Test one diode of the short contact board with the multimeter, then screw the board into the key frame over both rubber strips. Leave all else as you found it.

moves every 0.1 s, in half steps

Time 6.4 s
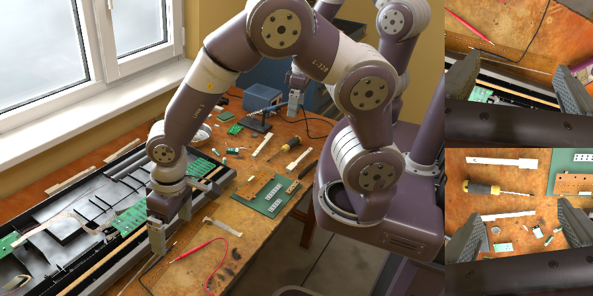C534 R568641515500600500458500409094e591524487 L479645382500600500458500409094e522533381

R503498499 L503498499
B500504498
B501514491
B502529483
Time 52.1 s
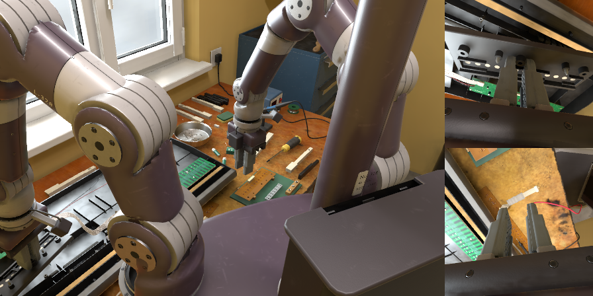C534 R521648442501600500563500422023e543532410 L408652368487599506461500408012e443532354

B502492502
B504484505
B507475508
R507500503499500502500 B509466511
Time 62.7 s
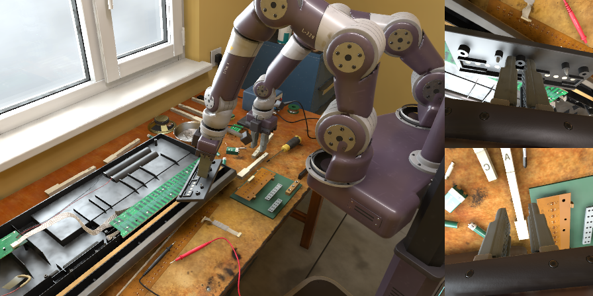C534 R541675510499600500578501438026e580562493 L494655448482598500474495403012e532537431

R593468547498508499500 L543512599501514507500
R598472550499510497500 L550510593502514505500
R599474548501510498500 L556512594502514505500
R596476546501508498500 L558512595504514506500
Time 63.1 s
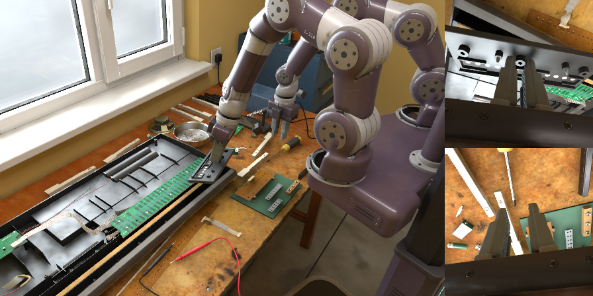C534 R560669520499600500574501433026e591552499 L503658468477597501466493406012e540543441

R596476549501508498500 L563514593504514506500
R600476550501510498500 L570514587504514506500
R602476551501510498500 L580514579504514506500
R603476549501510498500 L586514571506512507500
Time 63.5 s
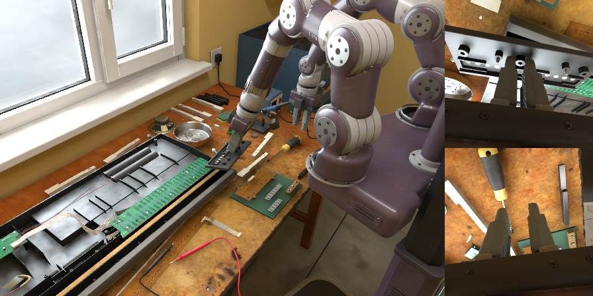C534 R580665530499600500570501428026e604546506 L517661486473596505457492410012e549548449

R603474549501510498500 L585514565506512505500
R601474549501508498500 L583514560505512504500
R598476550501508498500 L587516560505512504500
R591478546501508498500 L592518558506512505500
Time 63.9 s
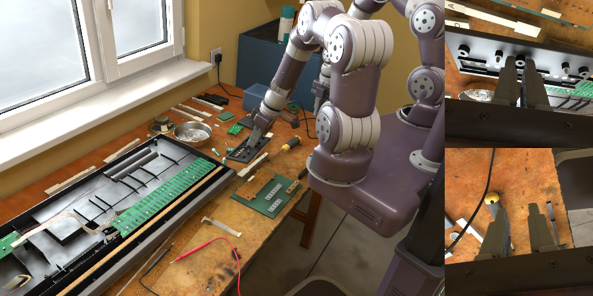C534 R601660540499600500565501424026e618541511 L534665500469594510451493413012e560554455

R572482535501508498500 L597518551509514504500
R549486523 L601518540508514502500
R525492512 L599520528508512502500
L597520523508512502500
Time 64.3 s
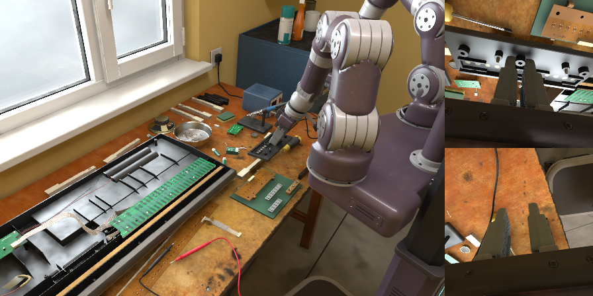C534 R612657546499600500562501422026e625539513 L555669509467593518443496418012e571560458

L600522522508512502500
L602524523508512502500
L594528521508512502500
L578530516506510501500
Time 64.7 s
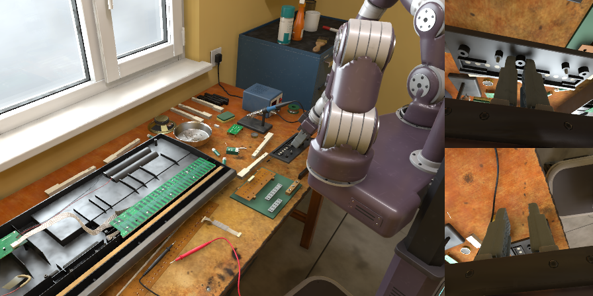C534 R612657546500600500562500422026e625539513 L575675514467591525437499422012e583568459

L550536510504506500500
L525538503
L507532499
L502522496
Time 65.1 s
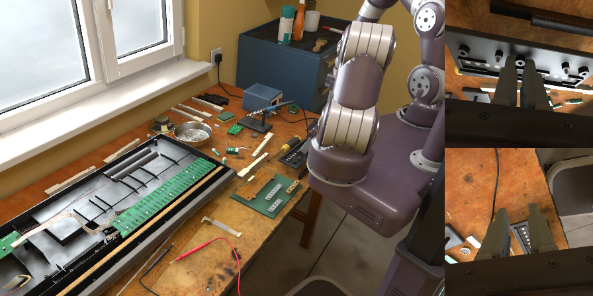C534 R612657546500600500562500422026e624539513 L582683516467590528435500424012e587575461

hold
hold
hold
L499498497
hold
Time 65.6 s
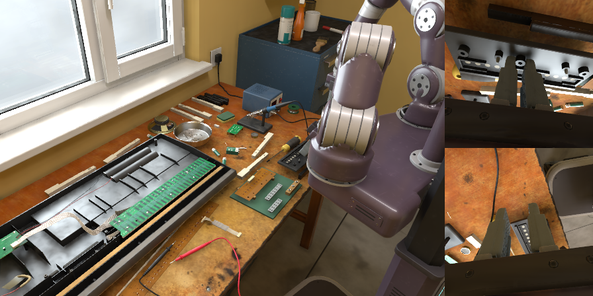C534 R612657546500600500562500422026e625539513 L582684516468590528435500424012e587576461

R498498495 L497500497
L495500496
R497498497
hold
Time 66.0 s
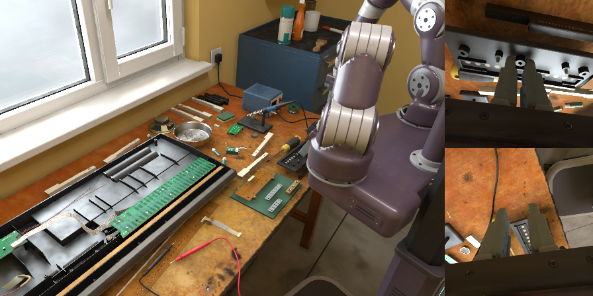C534 R612657546500600500562500422026e624539513 L582684516468590528435500424012e587577461

R499498497
hold
L501498498
L501500498
L501504498
L499506497
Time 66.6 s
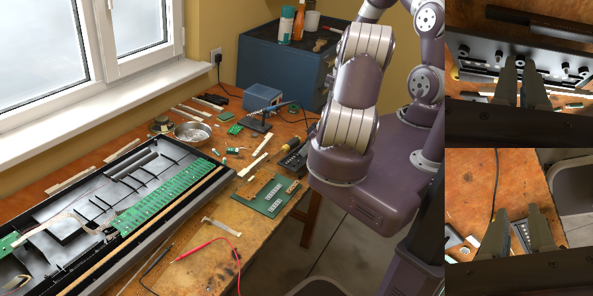C534 R612657546500600500562500422026e624539513 L582685516468590528435500424012e587577461

L499508497
L500508496
L500508496
L501508498
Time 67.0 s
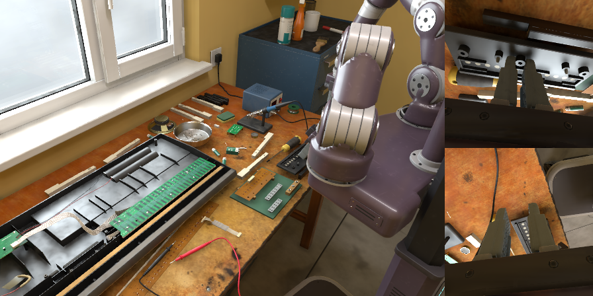C534 R612657546500600500562500422026e624539513 L582687515467590528435500424012e587579461

L501508498
L501508498
L499510497
L499510497
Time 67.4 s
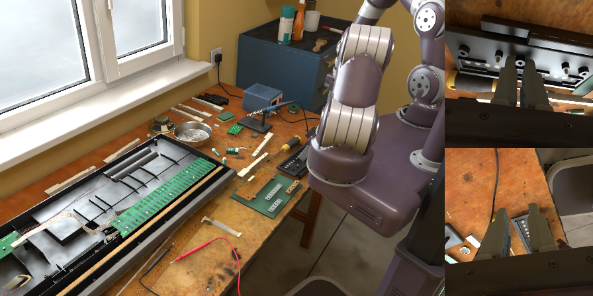C534 R612657546500600500562500422026e624539513 L582690516467590528435500424012e588581462

L499508497
L499508497
L501508498
L501508498
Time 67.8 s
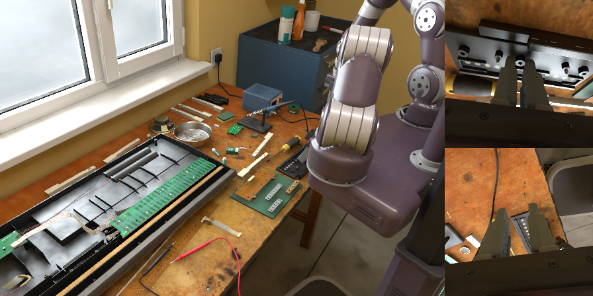C534 R612657546500600500562500422026e624539513 L582692516467590528435500424012e588583462

L499498497
hold
hold
hold
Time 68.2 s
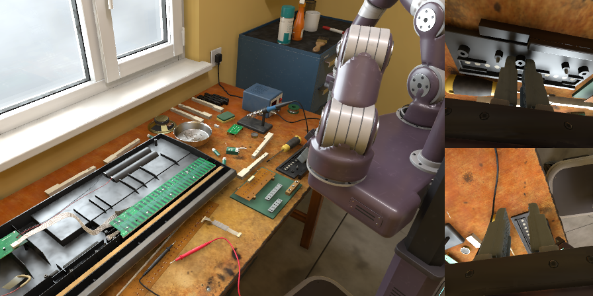C534 R612657546500600500562500422026e624540513 L582692516467590528435500424012e588583462

hold
hold
L502498496500500500514
L502498496500500500508
hold
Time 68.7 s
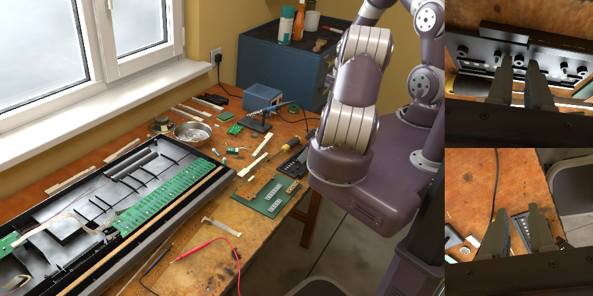C534 R612657546500600500562500422026e624539513 L582692516467590528435500424020e588583462

hold
L498494499
L498486499
L499474497
L500462496
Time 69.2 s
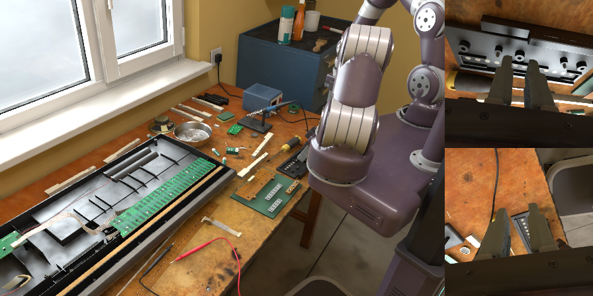C534 R612657546500600500562500422026e624539513 L582689516467590528435500424020e587581462

L501462498
L501476498
hold
hold
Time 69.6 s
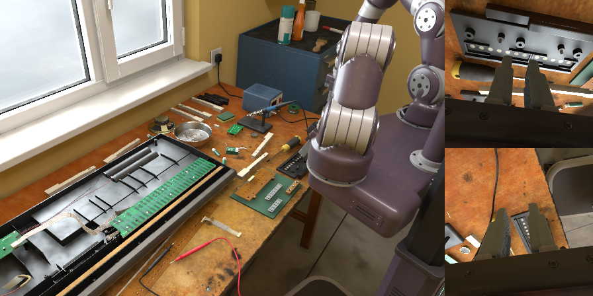C534 R612657546500600500562500422026e624540513 L582684515468590528435500424020e587576461

hold
L498482499
L496464498
L487444494
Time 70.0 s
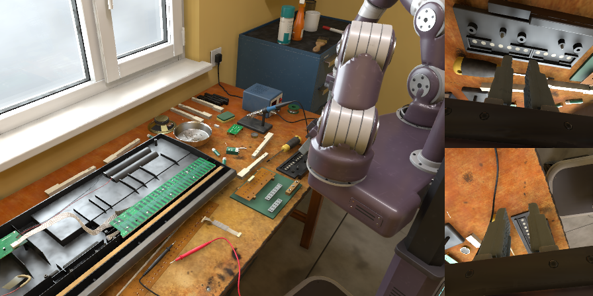C534 R612657546500600500562500422026e624539513 L582681516468590528435500424020e587574460

R498498495500500500497 L472434489497500501531
R491500487 L441442484491500500500
R481504474500498500500 L415460479487498499500
R463512452500494500500 L398472473485498500500
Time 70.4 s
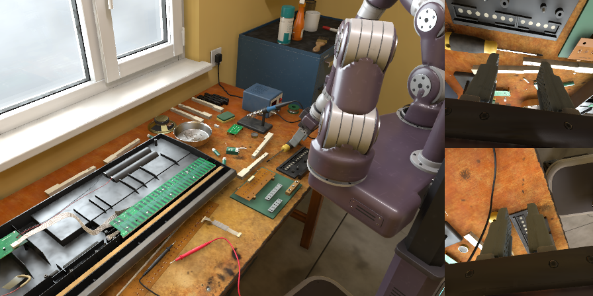C534 R610658544500600500563500422023e623540512 L571670513468592524435497424051e580563457

R445518433502490501500 L393476470485498500500
R437520421500490500500 L390478467485496500500
R436518420500490500500 L392478466487496500500
R437520421500490500500 L397478457487498499500
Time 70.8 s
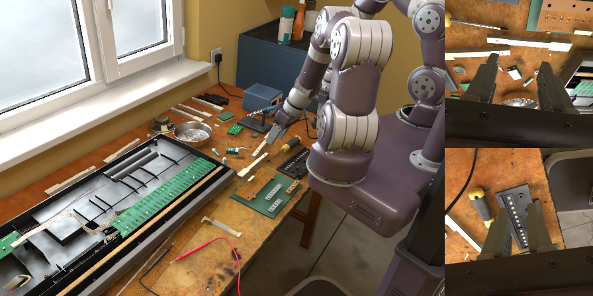C534 R597662529500600500568500426023e613541506 L549665507469594514436490424051e568556457

R436522420499490502500 L401478448486498496500
R434522415499492502500 L403480438487498494500
R432522414499490502500 L407480433489498495500
R433522416499490502500 L410480428489498495500
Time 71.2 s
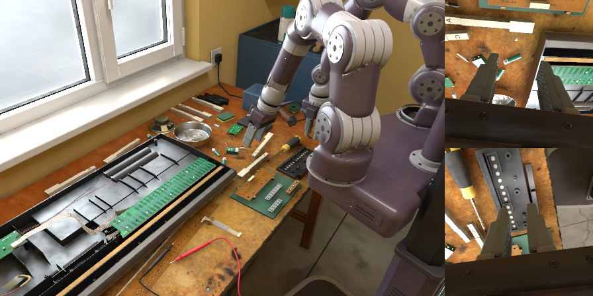C534 R584667513501600501573500431023e602544497 L529661495473596506436487425051e555550453

R435522417499490502500 L413480427488498492500
R436520420499490502500 L416482424491498491500
R436522420499490502500 L424484417491500491500
R433522416497490501500 L433484410493500492500
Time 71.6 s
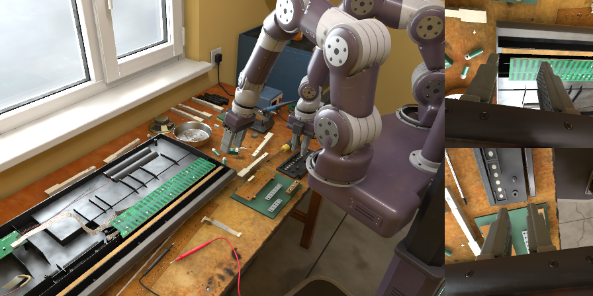C534 R570672496501600501577500437023e591549486 L511658479480598500435486425051e544544447

R433524416497490501500 L442486405495498491500
R440524424498492504500 L446486402495498491500
R450526435498494504500 L447486399493500490500
R462528449 L455488398496500489500
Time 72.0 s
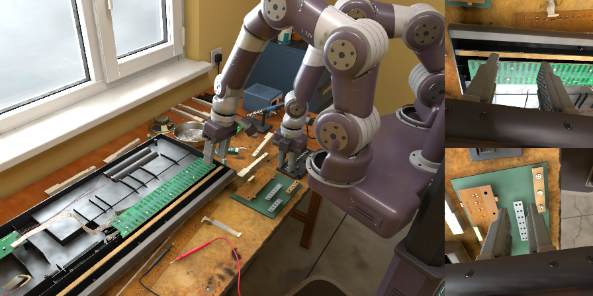C534 R557677481500600501581500441023e583555475 L499655460487599497434489426051e535540437

R472532461 L464490396498500490500
R477534468 L476490394500500491500
R480532471 L486488392502500490500
R485524480 L490488392502500490500
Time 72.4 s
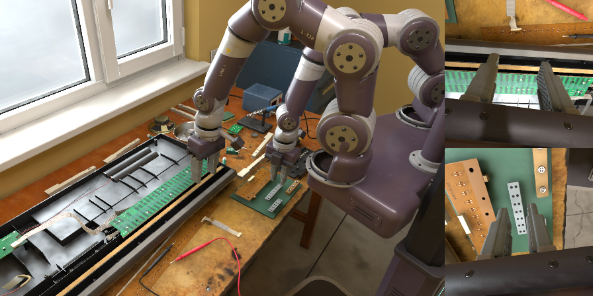C534 R552684473500600501581500442023e578562470 L493653438495600499433495426051e529537425

R491514487 L492490397502500492500
R496506494 L495494421501500494500
R501502498500498500500 L496494447
L499496473
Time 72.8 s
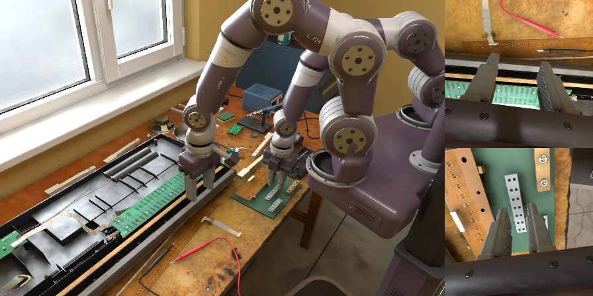C534 R550687471500600500581500442023e577565469 L492652422499600501433500426051e527535415

L502498490498500499500
hold
hold
hold
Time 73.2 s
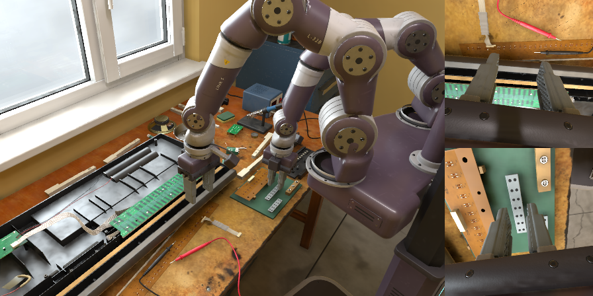C534 R550687472500600500582500442023e577565469 L492652420500600500433500426051e527535415

hold
R504498502
R505498503 L504496502
hold
hold
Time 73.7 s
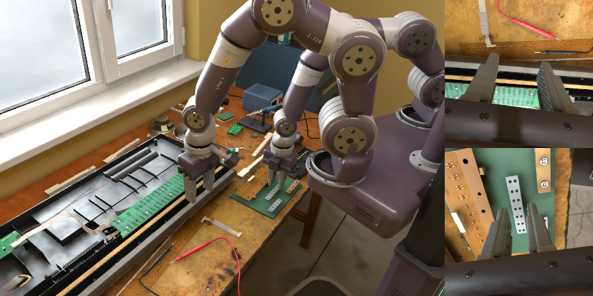C534 R551687472500600500582500442023e577564470 L492652421500600500433500426051e527535415

hold
R501504498500502500500
R499512497
R496520498500504500500
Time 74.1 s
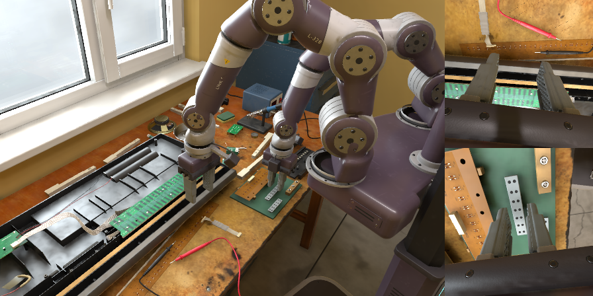C534 R550688472500600500581500441023e576566469 L492652421500600500433500426051e527535415

R496522498
R500522500499502502500
R500518500
R503512499
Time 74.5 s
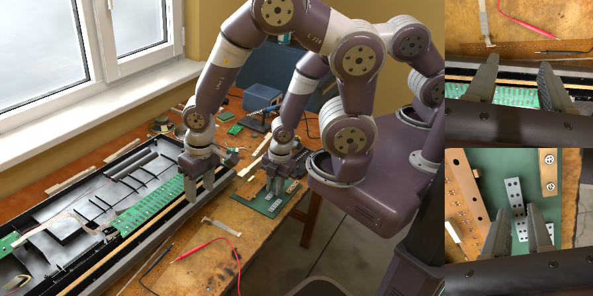C534 R549693472500600500580500440023e575570470 L492652421500600500433500426051e527535415

R503506499
hold
R502500501
R502500501500500500496
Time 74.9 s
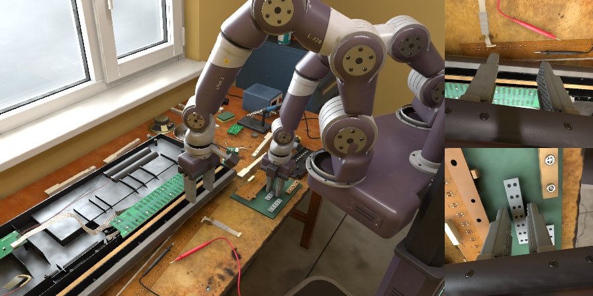C534 R550694472500600500580500440020e574571470 L492652421500600500433500426051e527535415

hold
R503498499500500500496
hold
R503498499500500500496
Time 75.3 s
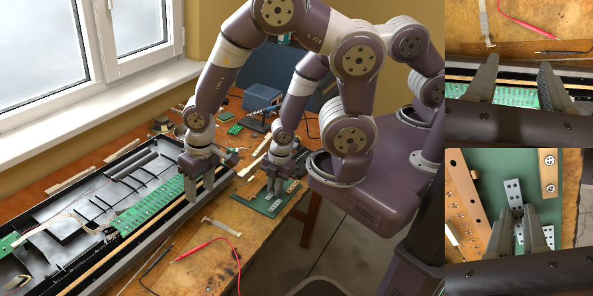C534 R550694472500600500580500440016e574571470 L492652421500600500433500426051e527535415

hold
hold
R500494500
R502490501
R503484499
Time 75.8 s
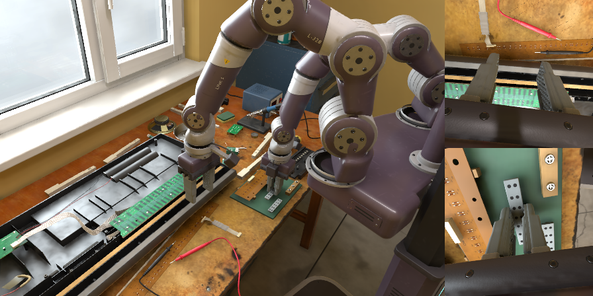C534 R550693472500600500580500440015e574570470 L492652421500600500433500426051e527535415

R503482499
R503484499
R502488501
hold
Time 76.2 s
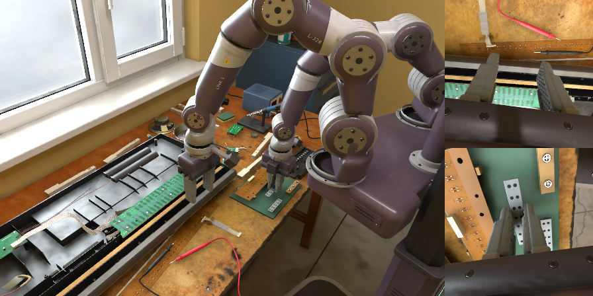C534 R550690472500600500580500440015e575568470 L492652421500600500433500426051e527535415

R503496499
R503498499
hold
R504498502
R507492510
R512484523
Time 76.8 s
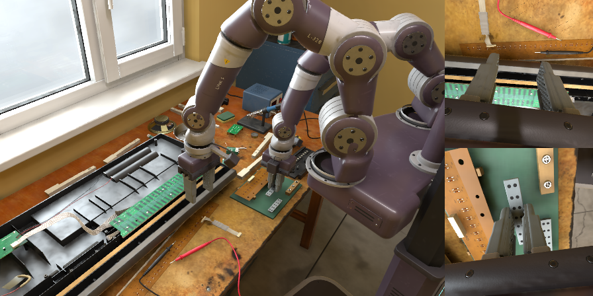C534 R550689472500600500580500440015e576567470 L492652421500600500433500426051e527535415

R519476544500502500500
R528476563
R537482583500504500500
R543490594
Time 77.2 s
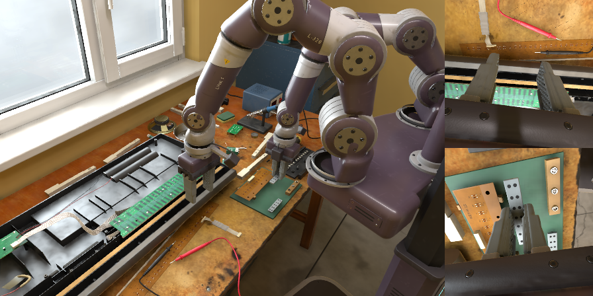C534 R555685485500600499579500439015e579562479 L492652421500600500433500426051e527535415

R543496599503504499500
R542498596503504499500
R541498594
R541498594502504501500
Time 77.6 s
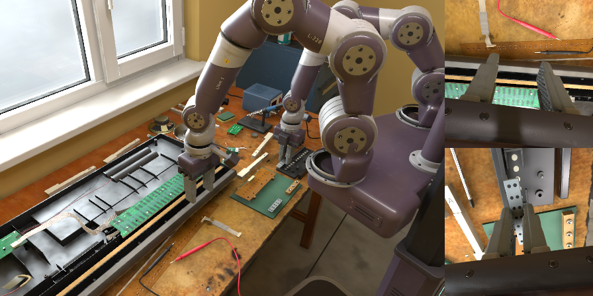C534 R563685505500600499578500437015e585562494 L492652421500600500433500426051e527535415

R542498596
R541500598503504499500
R535500587
R530502569 L503498499
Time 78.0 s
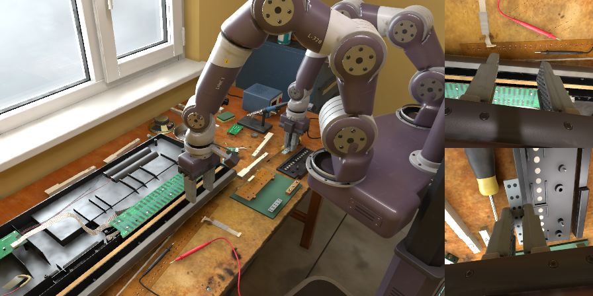C534 R571685524500600499576500435015e592563507 L492652421500600500433500426051e527535415

R520502547
R513500528
R508500512500502500500
hold
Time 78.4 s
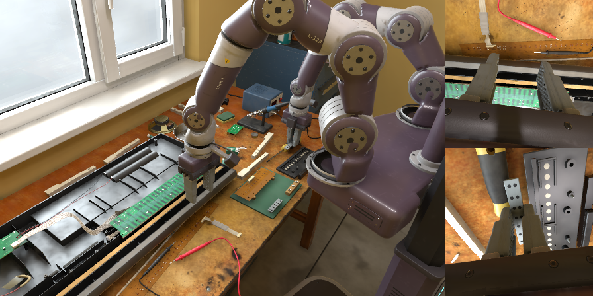C534 R574685531500600500576500435015e594564511 L492652421500600500433500426051e527535415

R502498501
hold
R503498499
R510500493
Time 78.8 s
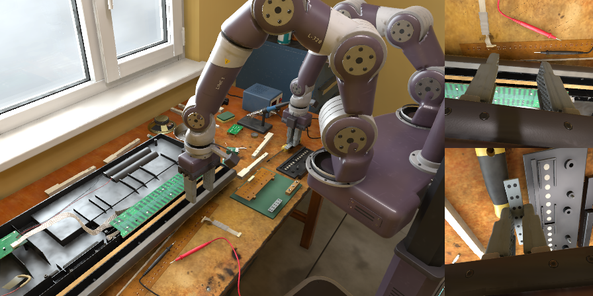C534 R574685531500600500576500435015e594564511 L492652421500600500433500426051e527535415

R518502489
R529506480
R538508475500502500500
R536510475
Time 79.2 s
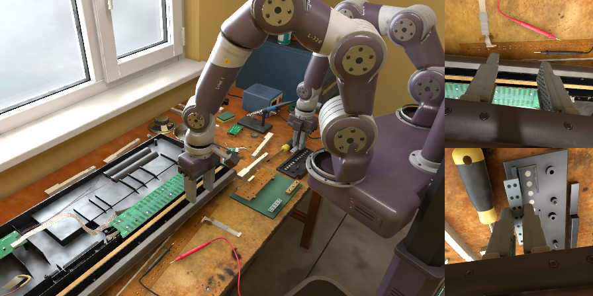C534 R580687527500600500575500434015e596563511 L492652421500600500433500426051e527535415

R529514480
R518518489
R509518495
R503514497
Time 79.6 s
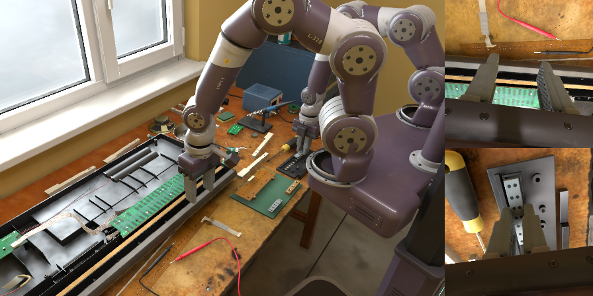C534 R583691525500600500575500434015e596566512 L492652421500600500433500426051e527535415

R503510499
R503506499
R503504499502500501515
R502500501502500501505
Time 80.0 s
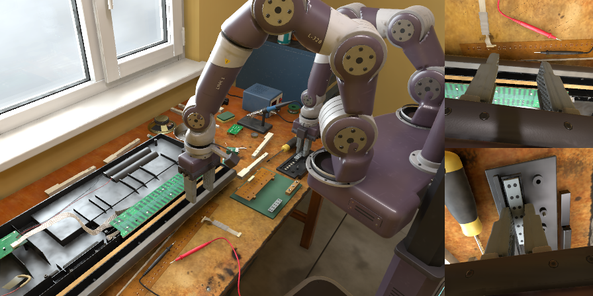C534 R583692525500600501575500434030e596567512 L492652421500600500433500426051e527535415

hold
hold
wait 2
R501492498
R500484496
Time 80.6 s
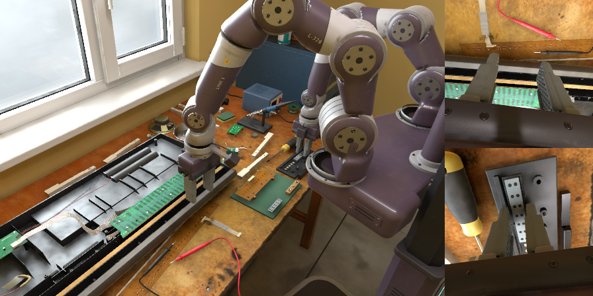C534 R583692525500600501575501434020e596567512 L492652421500600500433500426051e527535415

R496474485
R487466470
R475468444498498499500
R463476422498496499504
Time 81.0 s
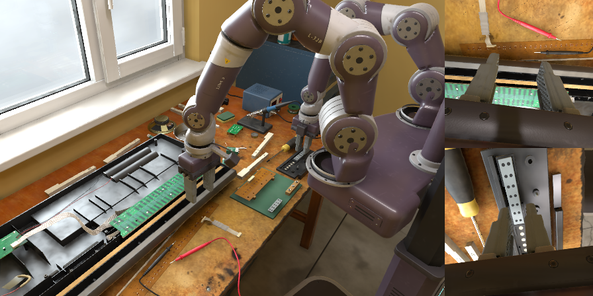C534 R580686519500600501575500434020e594561506 L492652421500600500433500426051e527535415

R458486410500494500500
R458494410499494502500
R458500410499494502500
R458500408497494501500
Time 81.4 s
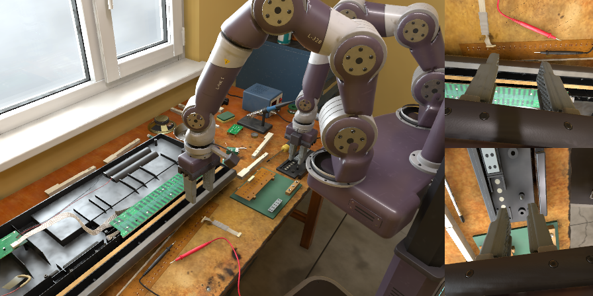C534 R571684500500600501578501437024e587559492 L492652420500600500433500426051e527535415

R457500407498494499500
R457498407
R457498407499496502500
R457500407499494502500
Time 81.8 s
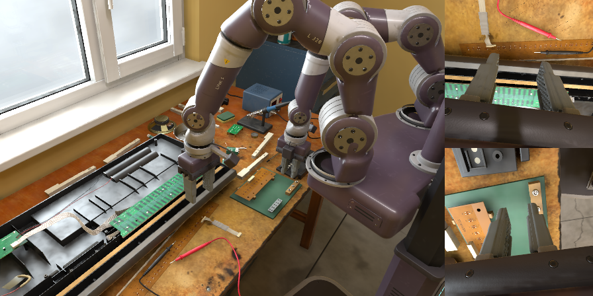C534 R561684481501600501580500440024e581560476 L492652421500600500433500426051e527535415

R456502405497494501500
R456504405497494501500
R461506416
R469510433
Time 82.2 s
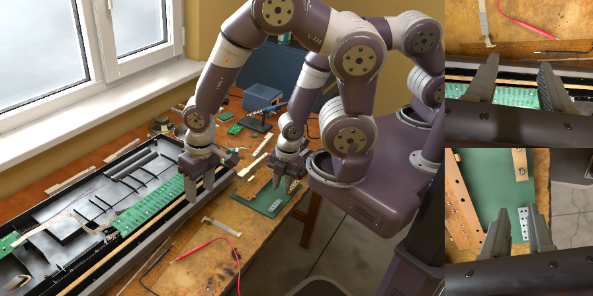C534 R552685462500600501582500443024e578562462 L492652420500600500433500426051e527535415

R479510455497498501500
R487506472
R495502487
hold
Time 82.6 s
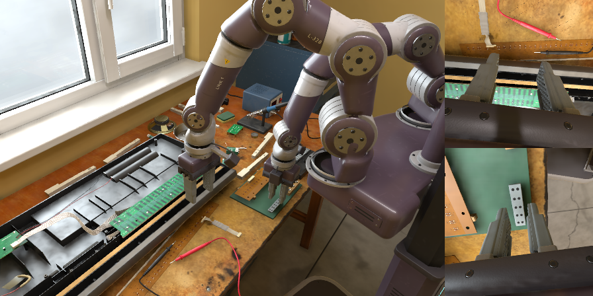C534 R549686456500600500583500444024e576565458 L492652421500600500433500426051e527535415

hold
R502500501
hold
R502506501500502500500
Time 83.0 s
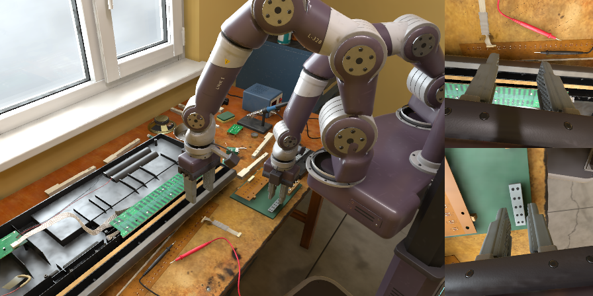C534 R549687456500600500583500444024e576565458 L492652420500600500433500426051e527535415

R502512501500504500500
R500518500500506500500
R500522500500508500500
R501522498
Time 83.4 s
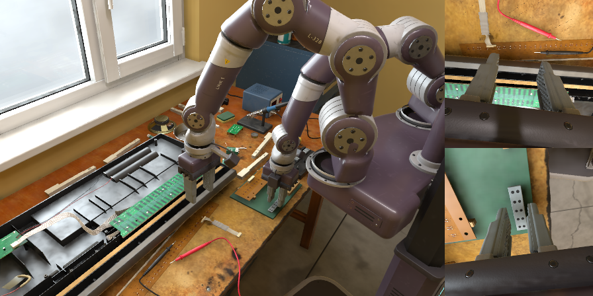C534 R549691456500600500580500441024e575569458 L492652420500600500433500426051e527535415

R503518499
R502512501
R502508501
hold
